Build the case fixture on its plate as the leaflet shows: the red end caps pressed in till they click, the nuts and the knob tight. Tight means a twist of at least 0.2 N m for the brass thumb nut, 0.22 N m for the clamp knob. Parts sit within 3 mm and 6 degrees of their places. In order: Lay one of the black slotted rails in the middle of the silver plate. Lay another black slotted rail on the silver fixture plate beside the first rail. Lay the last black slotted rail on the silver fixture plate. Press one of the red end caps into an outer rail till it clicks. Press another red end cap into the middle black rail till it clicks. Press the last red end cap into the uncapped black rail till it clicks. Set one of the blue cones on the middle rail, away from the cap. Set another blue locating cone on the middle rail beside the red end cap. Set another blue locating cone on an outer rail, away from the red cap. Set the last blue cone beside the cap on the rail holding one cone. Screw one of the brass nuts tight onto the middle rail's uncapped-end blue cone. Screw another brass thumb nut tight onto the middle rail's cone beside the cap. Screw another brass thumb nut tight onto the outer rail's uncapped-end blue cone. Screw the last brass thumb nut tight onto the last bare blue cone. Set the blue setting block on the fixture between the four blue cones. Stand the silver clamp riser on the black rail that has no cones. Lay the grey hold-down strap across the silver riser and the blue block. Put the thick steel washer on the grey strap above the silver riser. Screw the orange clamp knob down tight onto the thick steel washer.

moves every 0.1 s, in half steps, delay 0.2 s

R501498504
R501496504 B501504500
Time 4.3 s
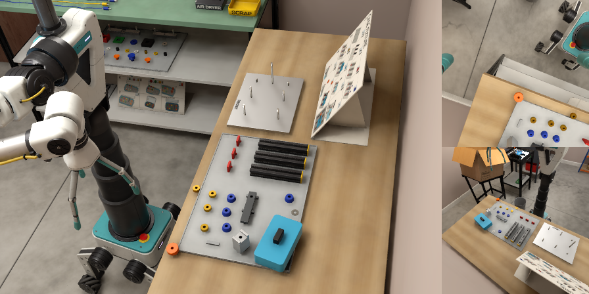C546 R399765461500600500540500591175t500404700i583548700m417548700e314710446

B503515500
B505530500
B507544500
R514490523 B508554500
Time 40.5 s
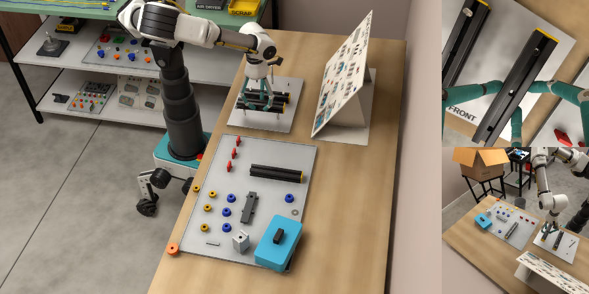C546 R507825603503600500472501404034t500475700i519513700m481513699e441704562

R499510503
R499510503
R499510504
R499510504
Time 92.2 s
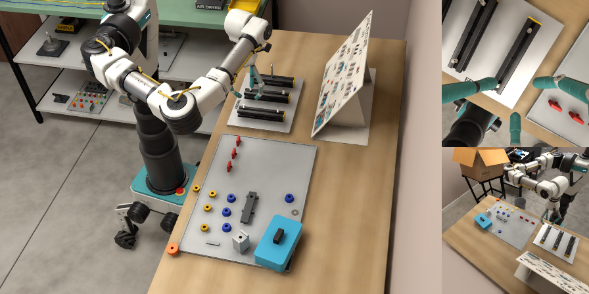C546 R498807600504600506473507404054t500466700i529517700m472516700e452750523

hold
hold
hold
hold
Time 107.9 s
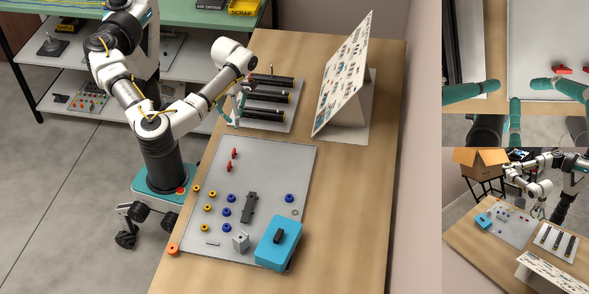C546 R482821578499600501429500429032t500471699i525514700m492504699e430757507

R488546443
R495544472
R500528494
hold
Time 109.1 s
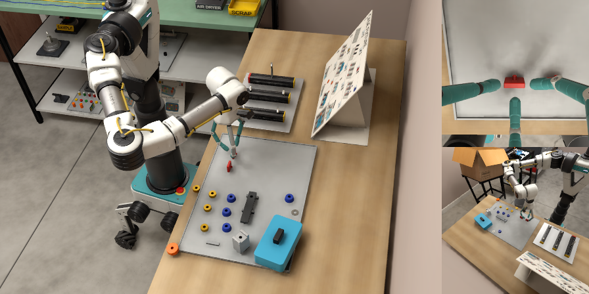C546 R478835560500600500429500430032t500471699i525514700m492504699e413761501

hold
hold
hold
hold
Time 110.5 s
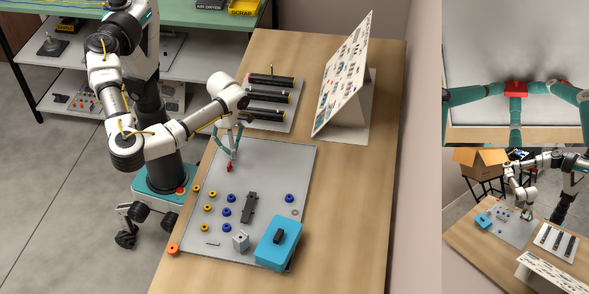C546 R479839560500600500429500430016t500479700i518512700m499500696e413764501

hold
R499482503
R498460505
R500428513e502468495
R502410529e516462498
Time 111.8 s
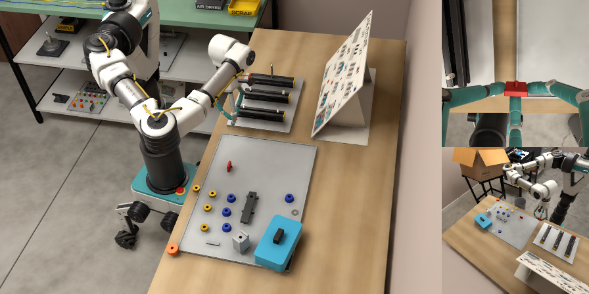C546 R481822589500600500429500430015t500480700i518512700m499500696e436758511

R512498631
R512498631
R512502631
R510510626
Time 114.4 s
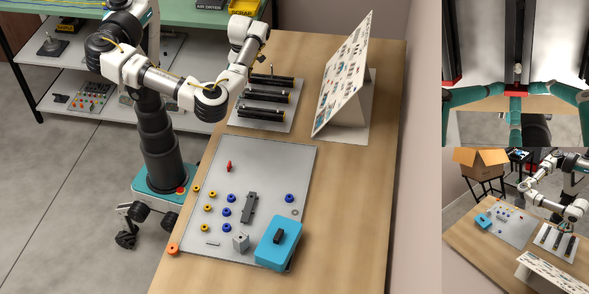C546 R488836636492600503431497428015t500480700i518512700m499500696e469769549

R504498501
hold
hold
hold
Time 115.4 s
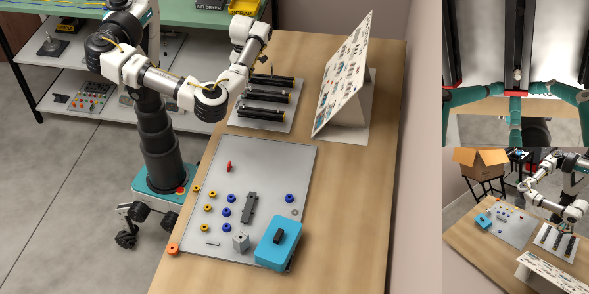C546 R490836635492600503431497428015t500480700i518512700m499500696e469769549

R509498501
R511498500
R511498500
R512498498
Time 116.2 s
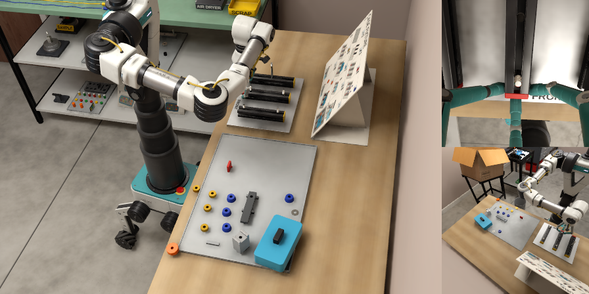C546 R491837635492600503431496427016t500481700i516514700m498502697e469769549

Rt500503500i500485497
Rt500506501i498486498m506498498
Rt500496500i508505500m489506505
Rt500494498i510506499m485509506
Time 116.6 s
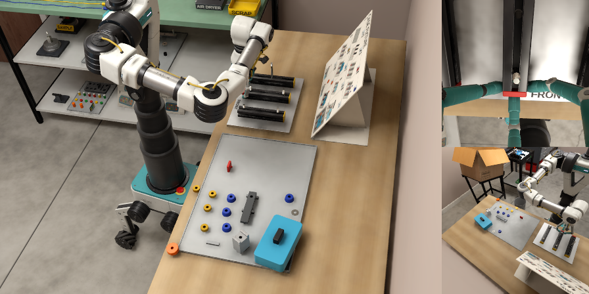C546 R490837635492600503431496428018t500477699i519510699m500498695e469769549

Rt500494497m483510506
R499498503t500497499i505504500m496503502
Rt500500501i499500501m504498499
Rt500500502i497499501m508496498
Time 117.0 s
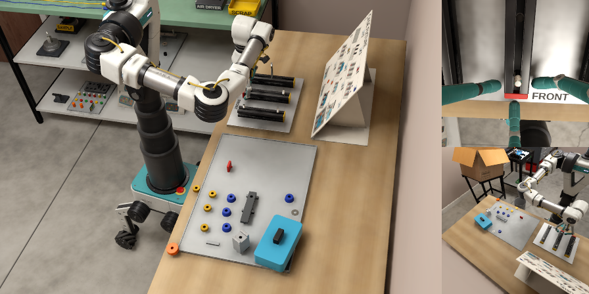C546 R491836635492600503431497428039t500472697i528515698m485508701e469769549

Ri496498501
hold
hold
hold
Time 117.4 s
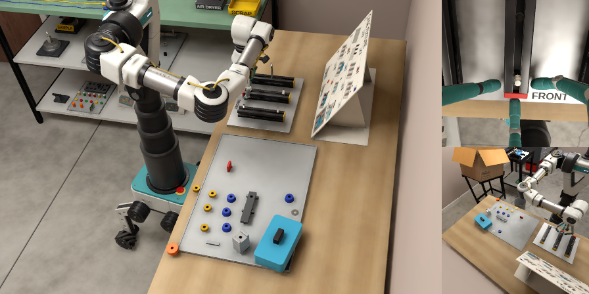C546 R491836635492600503431497428032t500471699i526514699m492504700e469769549

R495482504
R493462505
R492430503
R493414492
R489424455
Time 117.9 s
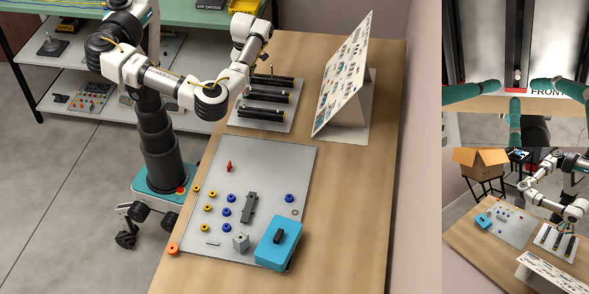C546 R490833635492600503431497428032t500471699i525514699m492504700e469768549

R483450415497500499500
R476476383497502497500
R475488373
R474496371499502498500
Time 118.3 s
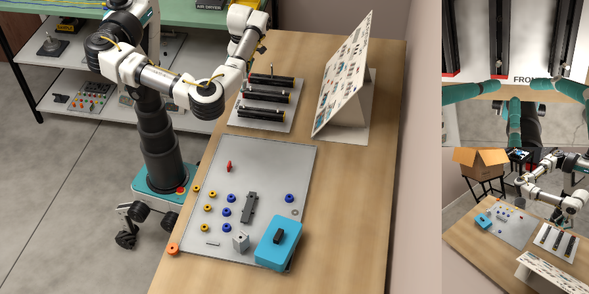C546 R489821626493600502431497428032t500471699i525514699m492504700e467761543

R475498373497502499500
R475500373497502497500
R475498373
R475498373497502497500
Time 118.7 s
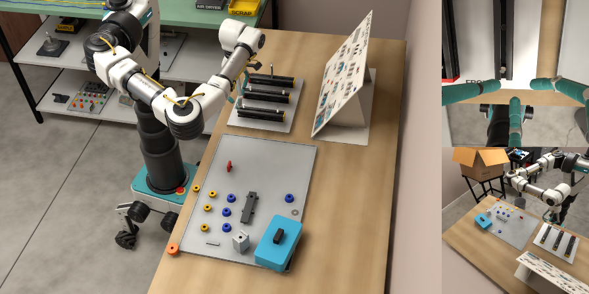C546 R484820602495600502430498429032t500471699i525514699m492504700e452760524

R475496373
R475498373497502497500
R474498371
R474498371499502496500
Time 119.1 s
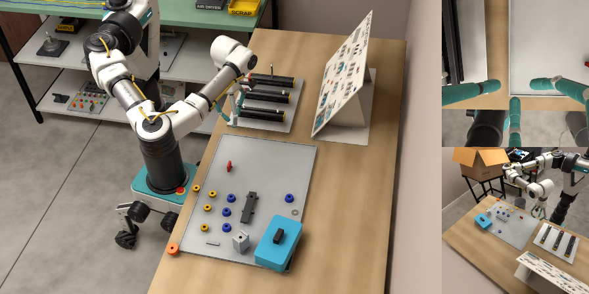C546 R480820579497600501429499429032t500471699i525514699m492504700e433759509

R475500375
R477518387497502497500
R482536405
R489548438
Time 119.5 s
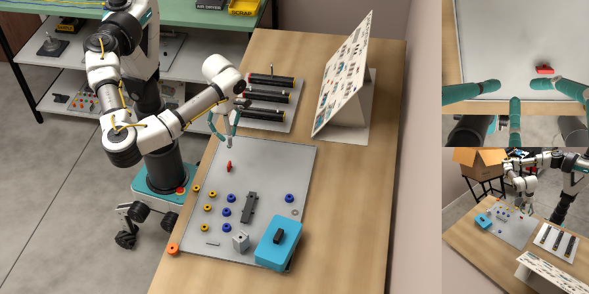C546 R476821556499600501429500430032t500471699i525514699m492504700e412757500

R493544468
R499530492
hold
hold
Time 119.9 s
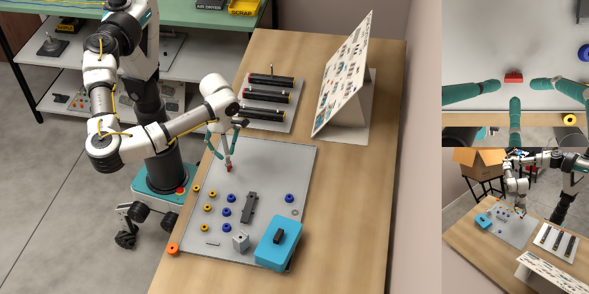C546 R474829545500600500428500430032t500471699i525514699m492504700e400759498

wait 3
R499496503
hold
R499496503
hold
hold
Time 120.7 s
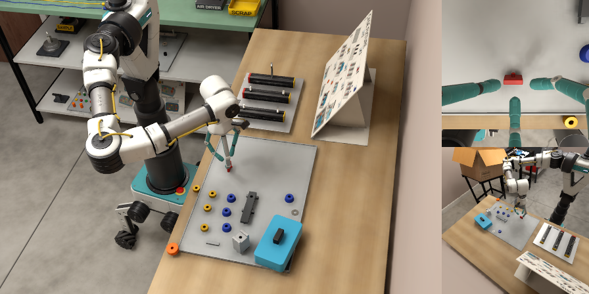C546 R474830545500600500428500430032t500471699i525514699m492504700e400760498

R500512506
R500526506e493504498
R498538507e494508500
R500536506e494510500
R498530505e494510500
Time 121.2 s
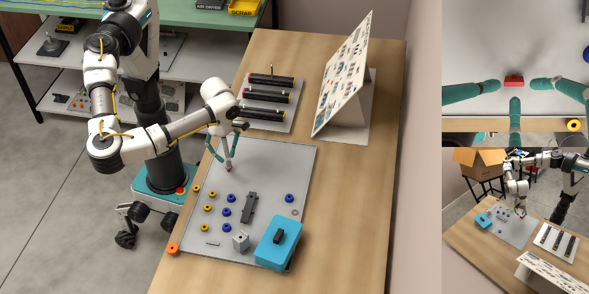C546 R475833546500600500428500430032t500471699i525514699m492504700e401760498

R499522504
R499512503
hold
hold
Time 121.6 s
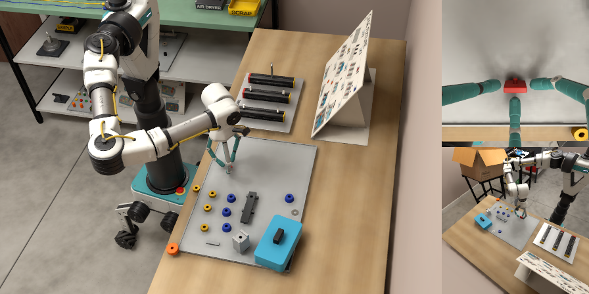C546 R475838546500600500428500430032t500471699i525514699m492504700e401762498

hold
Rt500509500i492496500m508496496
hold
hold
Ri496497500
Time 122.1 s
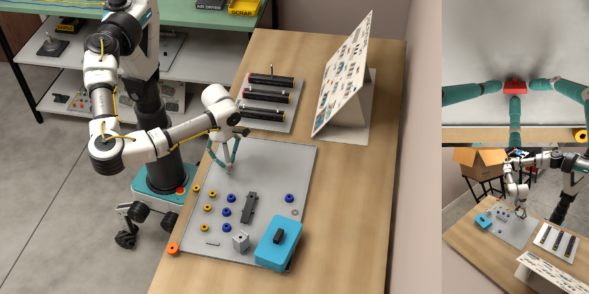C546 R474838546500600500428500430023t500476699i522512700m496502698e401762498

Rt500504500i494495499
Rt500506500i492493498
Rt500507500i491492497
Rt500508500i490490497
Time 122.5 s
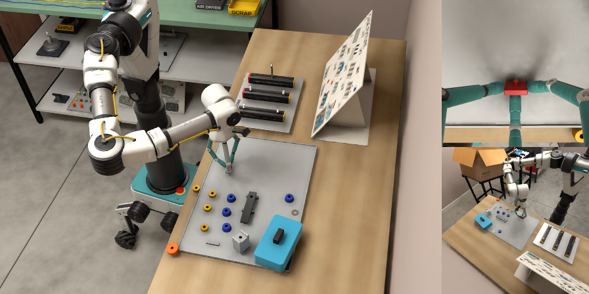C546 R474838546500600500428500430017t500479700i519512700m500500696e401762498

Rt500509499i490488496
hold
hold
R499484503
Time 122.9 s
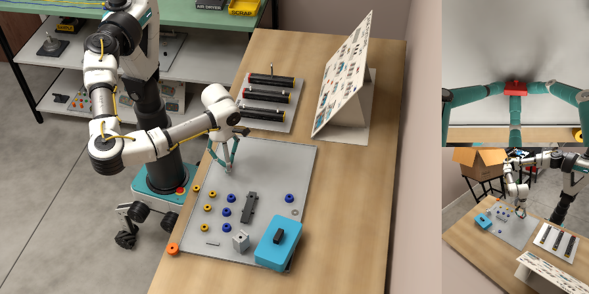C546 R475838546500600500428500430015t500479701i517512700m499500696e401762498

R499464503
R500434506
R502414516
R503414545
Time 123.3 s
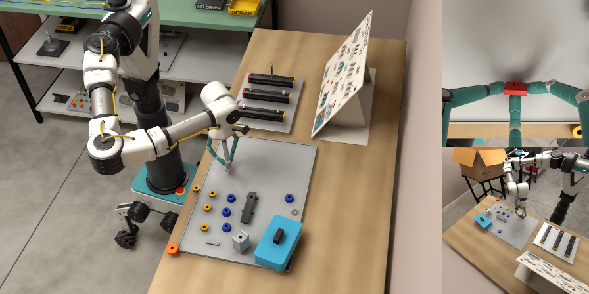C546 R474835546500600500428500430015t500479701i517512700m499500696e400761498

R507430576
R511456604
R512478619e589498524
R511492623
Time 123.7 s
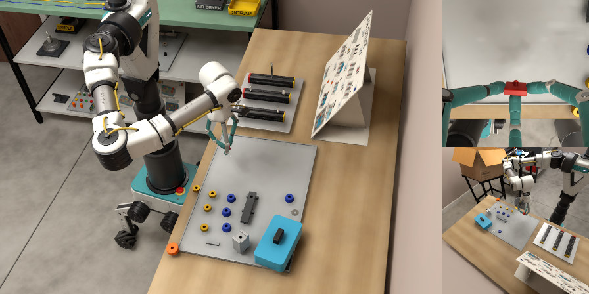C546 R475821554500600500428500430015t500479701i517512700m499500696e406757498

R511496623
R509498624
R509498624502500499500
R506498625
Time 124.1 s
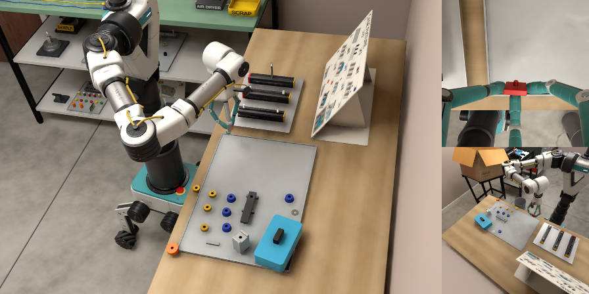C546 R478820575500600499428499430015t500479701i517512700m499500696e424757504

R504500626
R502512622
R502526614
R501552589
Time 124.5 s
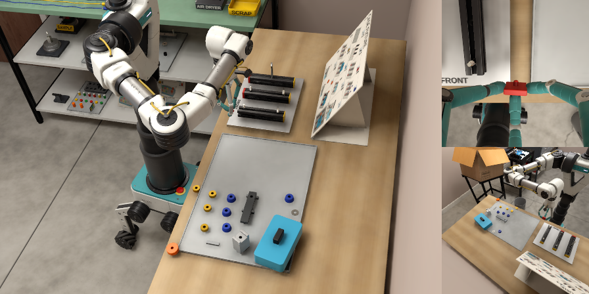C546 R479820597500600500428500430015t500479701i517512700m499500696e442759515

R500568561e530536538
R499568532
R499552515
R498530505
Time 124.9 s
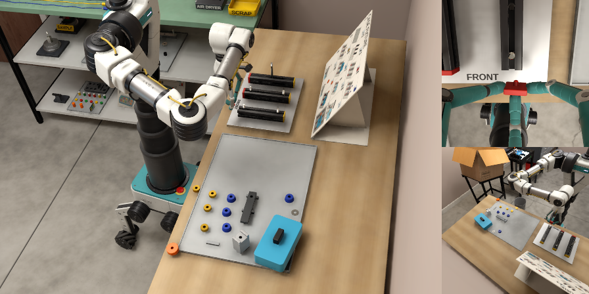C546 R479829612500600500428499430015t500479701i517512700m499500696e454764527

R499512503
hold
hold
hold
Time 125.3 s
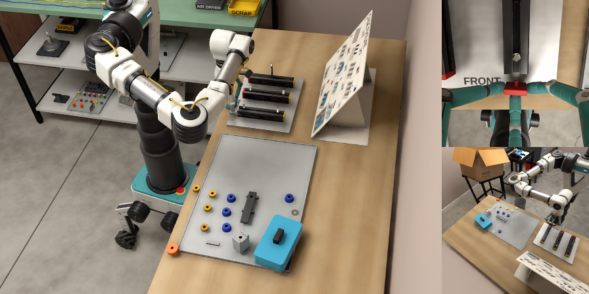C546 R479835612500600500428500430015t500479701i517512700m499500696e454768528

R501500502500498500500
R503500501500496500500
R504502501500496500500
R504502501500496500500
R504502499500496500500
R504502499501494502500
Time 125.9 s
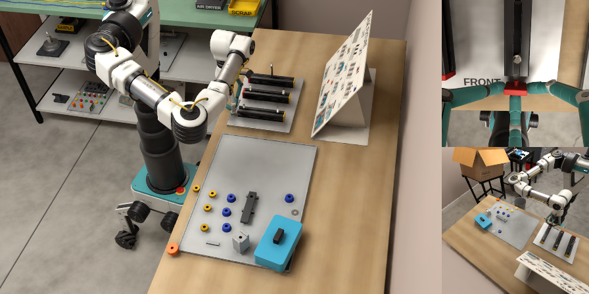C546 R480835612500600500430500429015t500479701i517512700m499500696e454768528

R504502501
R504504501501496502500
R503502501500496500500
R503500501
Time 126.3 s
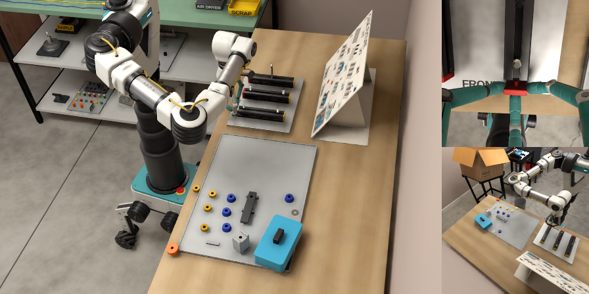C546 R481836612499600501432500427015t500479701i517512700m499500696e454768527

R504498501
R506498500
hold
R504500501
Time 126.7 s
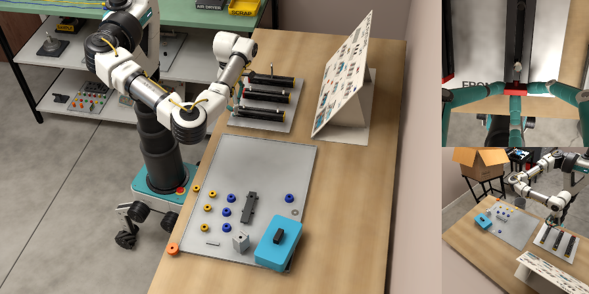C546 R481836611499600501433500426015t500479701i517512700m499500696e454768527

hold
hold
hold
hold
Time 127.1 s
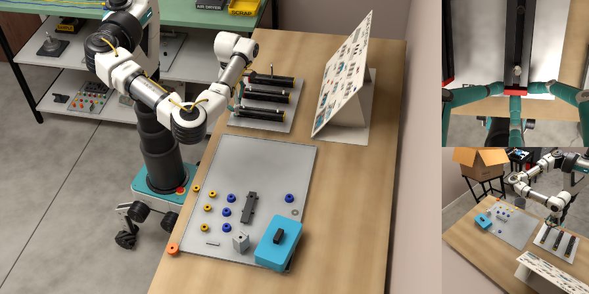C546 R482836611499600501433500426015t500479701i517512700m500500696e454768527

R503498501
R505498502
R507498502
R507500502
R506500500
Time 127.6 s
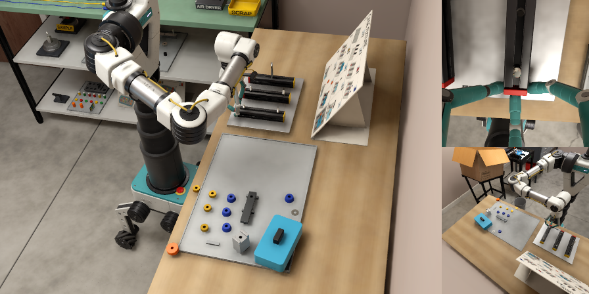C546 R483836611499600501433500426015t500479701i517512700m499500696e454768527

R508500499
R510498499
R510498499
R512500498t500500498i502496500
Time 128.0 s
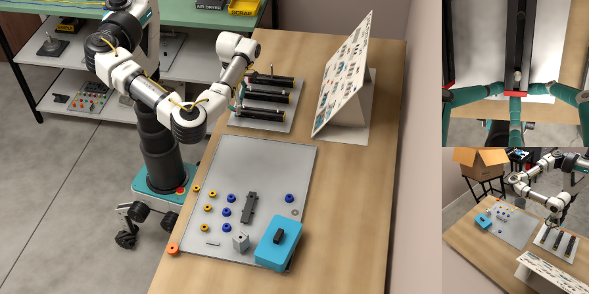C546 R484836611499600501433500426015t500480701i516513700m499501696e454768527

R499498503t500498497i503493499m503499499
Rt500495497i505490498m505498499
R497498503t500499497i506487498m507497498
Rt500503498i504486498m507497498
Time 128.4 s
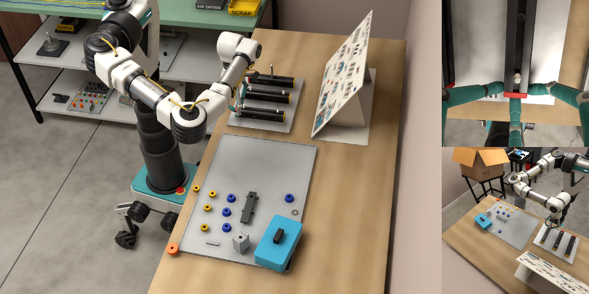C546 R484836611499600501433500426018t500477699i517513700m498501696e454768527

Rt500508500i499488498m507498497
hold
Rt500491503i506504500m488507503
Rt500484502i509506500
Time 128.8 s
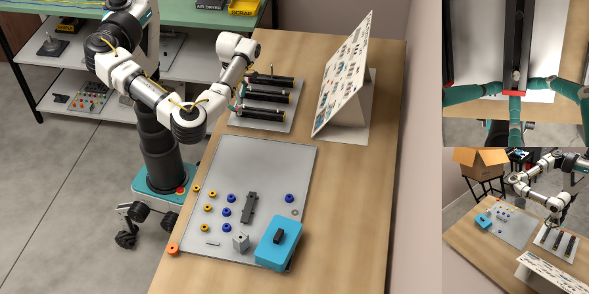C546 R484836611499600501433500426019t500477699i523508699m500499696e454768527

Rt500484501i510506499m487507502
Rt500496499i504504499m488506501
Rt500506499i497501500m489507501
Rt500508499i494500501m488507501
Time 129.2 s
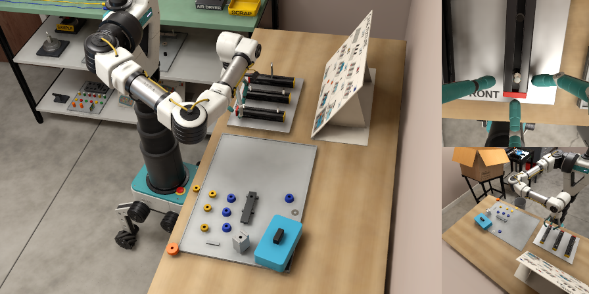C546 R484836611499600501433500426045t500462701i532514699m488506699e454768527

Rt500506500i494499501m493505501
Rm496503500
Ri498500500m499501500
hold
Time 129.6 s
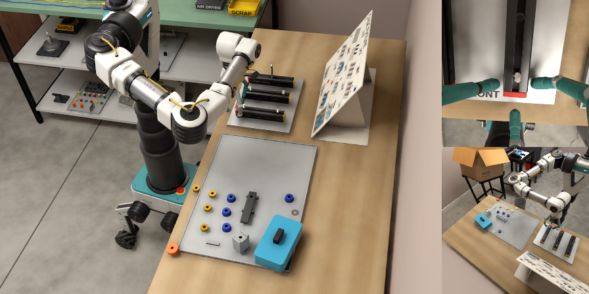C546 R484836611499600501433500426046t500470700i526514700m475514700e454768527

hold
hold
hold
R498500501
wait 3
R495482504t500501500i499500500m501499500
R493462505
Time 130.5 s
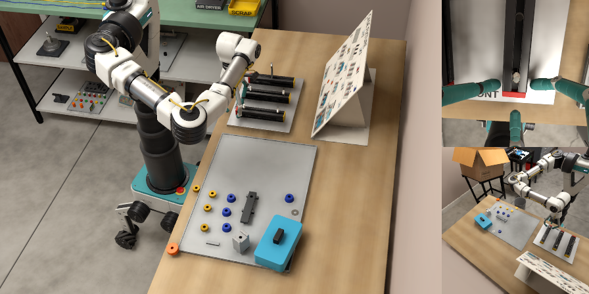C546 R484837611499600501433500426045t500471700i525514700m475514700e454768527

R492434503
R494418496
R494424460500496500500
R494446422500494500500
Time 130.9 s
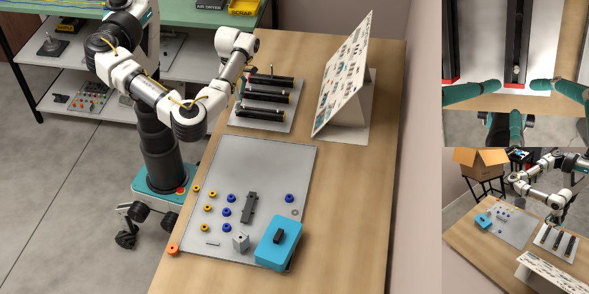C546 R483829611499600501433500426043t500472700i524514700m476514700e454766527

R493472388500492500500
R491488376500490500500
R492496374498488501500
R492498374498488501500
